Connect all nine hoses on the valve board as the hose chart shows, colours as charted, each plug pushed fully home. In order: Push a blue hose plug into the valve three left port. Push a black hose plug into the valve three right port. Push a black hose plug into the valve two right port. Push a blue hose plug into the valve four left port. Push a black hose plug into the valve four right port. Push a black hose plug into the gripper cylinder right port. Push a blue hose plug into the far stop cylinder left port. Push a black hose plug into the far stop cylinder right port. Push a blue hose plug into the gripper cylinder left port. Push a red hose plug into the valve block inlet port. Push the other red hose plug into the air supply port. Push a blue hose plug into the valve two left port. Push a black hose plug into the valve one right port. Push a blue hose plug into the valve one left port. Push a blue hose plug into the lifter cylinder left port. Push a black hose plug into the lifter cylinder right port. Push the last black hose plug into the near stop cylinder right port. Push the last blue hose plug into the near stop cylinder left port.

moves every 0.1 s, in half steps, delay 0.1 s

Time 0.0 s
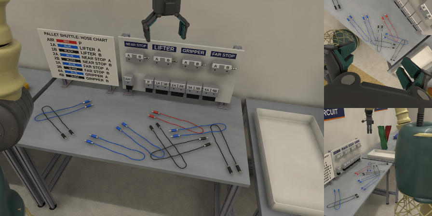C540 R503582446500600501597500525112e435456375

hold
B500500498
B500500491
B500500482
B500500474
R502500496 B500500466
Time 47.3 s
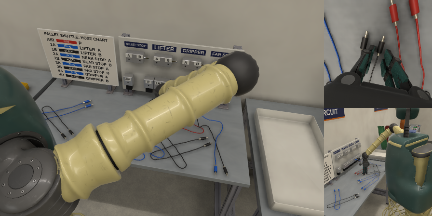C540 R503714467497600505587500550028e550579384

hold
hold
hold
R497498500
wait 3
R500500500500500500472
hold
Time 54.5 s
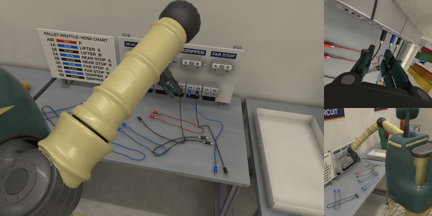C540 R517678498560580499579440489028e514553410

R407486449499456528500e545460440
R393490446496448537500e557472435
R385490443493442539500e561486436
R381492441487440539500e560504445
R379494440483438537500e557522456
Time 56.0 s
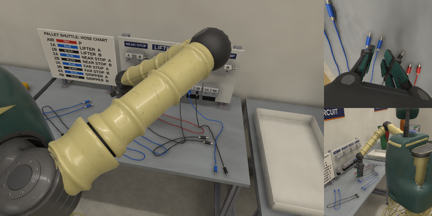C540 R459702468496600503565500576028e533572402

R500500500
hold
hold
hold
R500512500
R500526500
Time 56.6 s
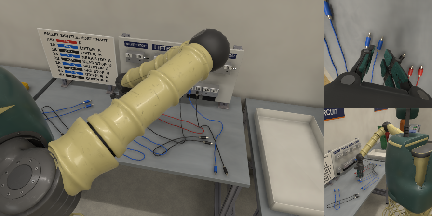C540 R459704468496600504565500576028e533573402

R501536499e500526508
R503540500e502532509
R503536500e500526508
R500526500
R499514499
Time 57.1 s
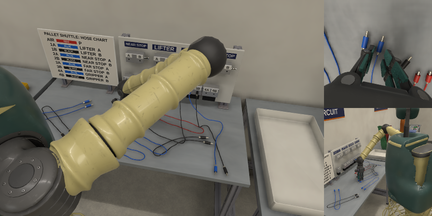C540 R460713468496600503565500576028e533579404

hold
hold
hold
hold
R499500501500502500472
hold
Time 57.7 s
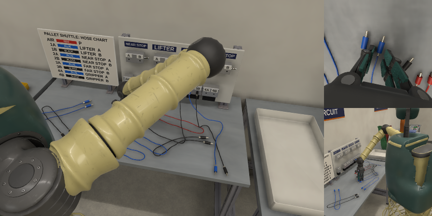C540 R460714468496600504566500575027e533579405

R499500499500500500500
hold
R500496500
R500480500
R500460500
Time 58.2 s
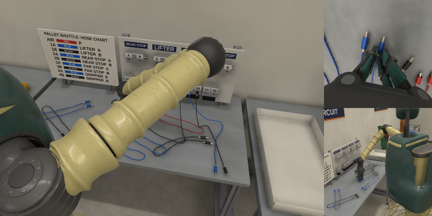C540 R460712468496600504566500575013e533578404

R503432500e511460476
R508410500499502501500e519452464
R524404497496508504500e528452450
R543408496493514507500e537460439
R570428493490522509500e551482429
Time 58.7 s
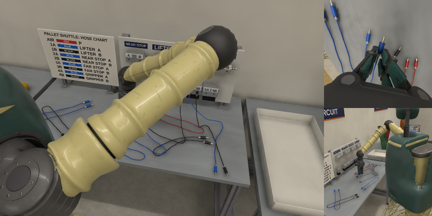C540 R465689467494600502570503572013e539566393

R592450491487528515500e560506423
R612476489486532518500e567526417
R622496488486536521500e566538415
R625506488488540522500e560546418
R625508488488540522500e554550420
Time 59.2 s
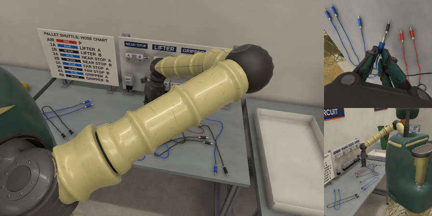C540 R495683464476597495586524545013e556572370

R625508488491538522500e549550420
R624510487493538522500e542548424
R624508487495538524500e537552425
R622508488495538524500e530548435
R621508492499538523500e524544443
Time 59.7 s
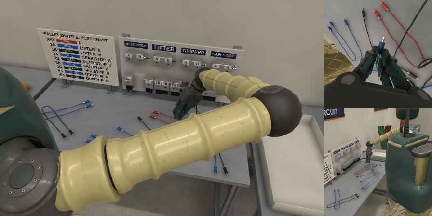C540 R529685461453588502588547510013e567586350

R613506496500536521500e519542450
R597504506501530518500e513542469
R581504520501524513500e505534493
R562504544501518510500e496530525
R544502560501512507500e489528548
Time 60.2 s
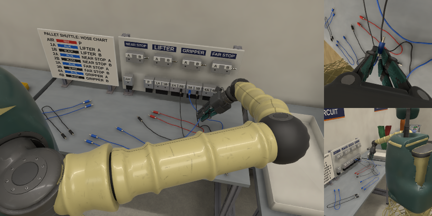C540 R555686466441579516579561488013e569597345

R530500571
R518500576501502499500
R511500580
R507500575
R504498561
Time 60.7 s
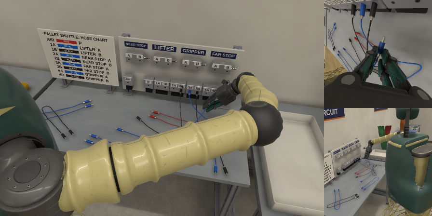C540 R561686485440578518577562487013e563602365

R504500543
R502500523
hold
hold
R497498500
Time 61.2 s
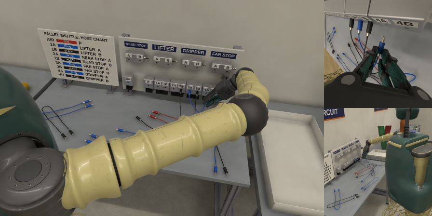C540 R562686491441579518578562487013e560604371

hold
hold
hold
hold
hold
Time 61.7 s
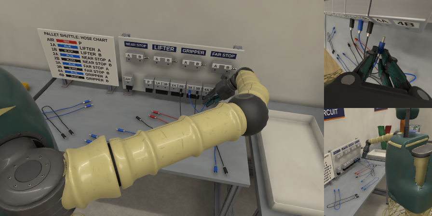C540 R562686491441579518578562487013e560603372

hold
R500498508
R501498518
R500498524
R502498523
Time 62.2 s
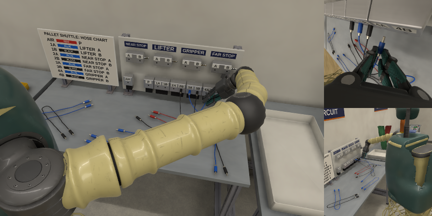C540 R562686494441578518578562487013e558604375

R501498518
R501500516
R501500516
R501500513
R502500509
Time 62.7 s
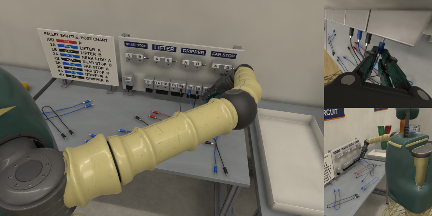C540 R563686499441578518578562487013e555606380

hold
hold
hold
hold
R501500510
R504500516
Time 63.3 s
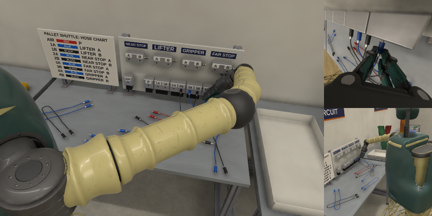C540 R563686499441578518578562487013e554607382

R502500520
R503500521
R504500516
Re499508501
R501500504501504499500
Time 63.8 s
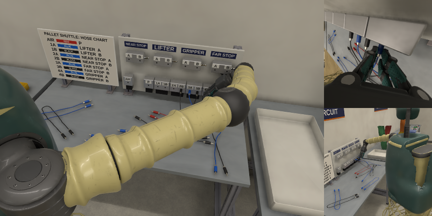C540 R563686501440578516578562487013e552609385

R500500497
hold
R499500499
hold
R500500497
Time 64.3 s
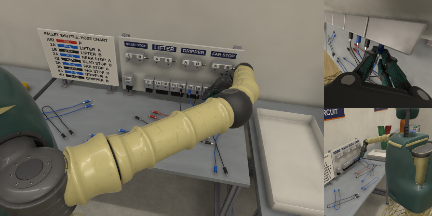C540 R563686501441579518578562487013e554608383

R500500497500500500515
R499500499
hold
hold
R500498497
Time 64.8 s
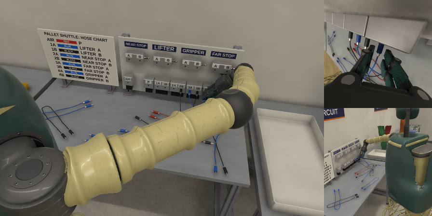C540 R563686501441579518578562486028e554608382

R505490487
R510480475
R513470464
R518466454499504499500
R508478447498520491500
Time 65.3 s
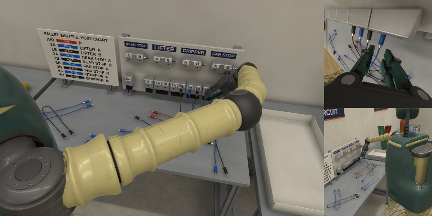C540 R566681493442579518578561485028e559602373

R497492440495536483500
R484504438491550478500e534424398
R477514442487558474500e518414419
R473522446483560475500
R471522448480560478500
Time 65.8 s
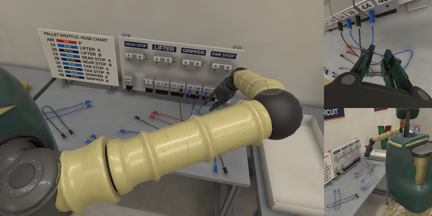C540 R562683477472591531572541444028e565579351

R473524444477560481500
R473524441474562483500
R473526441471564486500e427394575
R474530442468562489500e421416589
R475540449469556490500e430450592
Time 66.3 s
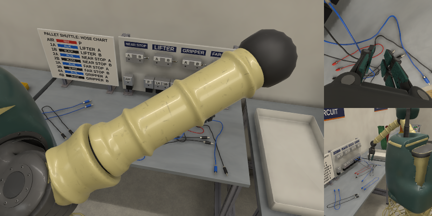C540 R556691460500599515530514406028e550551365

R479552459473548495500e445482583
R486554472482532498500e468510562
R493544487490514498500e487520539
R496526496e496514520
R497510500499500501500e500506506
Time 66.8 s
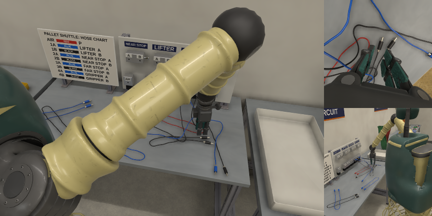C540 R553703453506600501505500400028e542551379

R499500501
hold
hold
R500510500
R500522503500502503500
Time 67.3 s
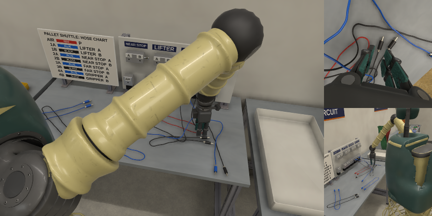C540 R552704454505600501506500400028e542552379

R500534503500502506500
R500538503500500506500
R499534501500500506500
R499524501
R499512501e509514498
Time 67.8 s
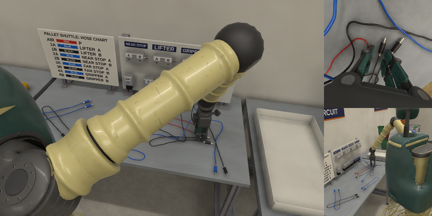C540 R552712454500600500505500400028e545560380

Re506506495
hold
hold
hold
hold
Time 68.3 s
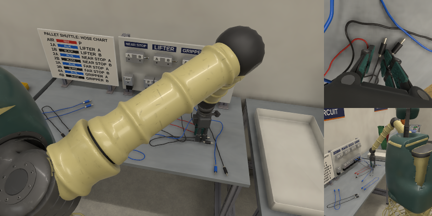C540 R552713455500600500505500400028e546561380

hold
R500500500500500500472
hold
hold
hold
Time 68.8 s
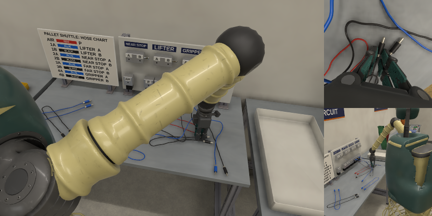C540 R552713455500600500505500400013e546561380

hold
R497488500
R497470500
R503450497506490500500
R507436493511476500500
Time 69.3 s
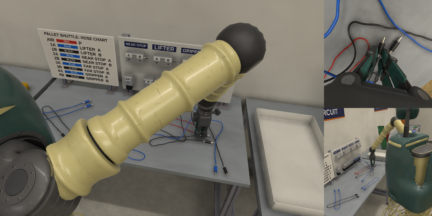C540 R553707454500600502508502400013e546557377

R513442491520460504500
R516458488525446507500e566518380
R522472491528440510500e579556365
R524476500528440513500e576582370
R526476514528440515500
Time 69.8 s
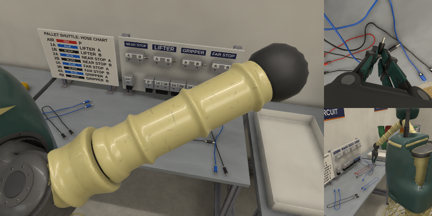C540 R557696453488597521552525418013e562564347

R529476528526440520500
R531476542523440522500
R534478555522440524500
R535480565516444523500
R530482568512450522500e489582583
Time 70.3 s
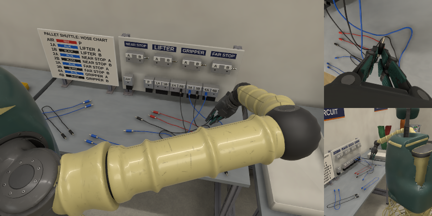C540 R566689465455586524578551465013e569590343

R521484567509460519500
R514490566505472514500
R510494564502482509500
R509498563
R507500558
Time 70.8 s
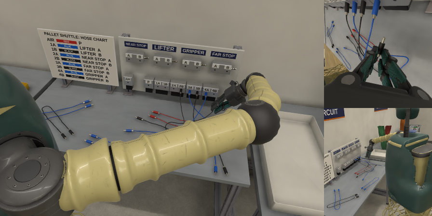C540 R571686482440579515577562487013e562603367

R504500548
R501500534
R501500516
hold
hold
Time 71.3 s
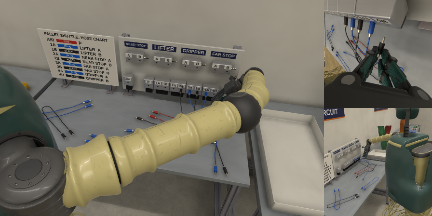C540 R572686490440579515578561487013e557606376

R499500501
R499500501
hold
hold
hold
